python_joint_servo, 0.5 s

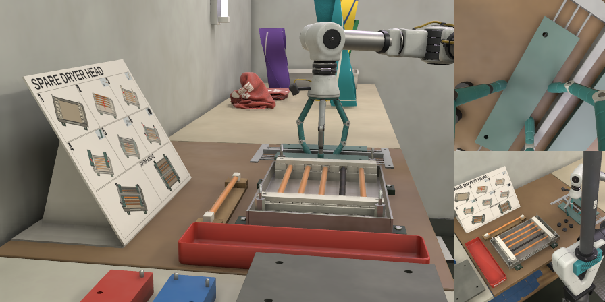R joints 93 75 -82 106 -90 94 -62, 479 -362 -9, 0 0 -100, 4 -100 0, 68, tips 0 -46 199, 32 20 199, -32 20 199. Torso joints 252. Camera 368 1149 325, 22 -95 -21, -97 -23 0
arm.servo_j([1.625, 1.315, -1.436, 1.848, -1.577, 1.633, -1.074])
arm.gripper.move(0.068)
arm.move_thumb(0.000, -0.046, 0.199)
arm.move_index(0.032, 0.020, 0.199)
arm.move_middle(-0.032, 0.020, 0.199)
torso.move(0.252)

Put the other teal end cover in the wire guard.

arm.servo_j([1.624, 1.315, -1.436, 1.848, -1.577, 1.631, -1.075])
arm.gripper.move(0.091)
arm.move_thumb(0.000, -0.056, 0.199)
arm.move_index(0.044, 0.026, 0.199)
arm.move_middle(-0.045, 0.026, 0.199)
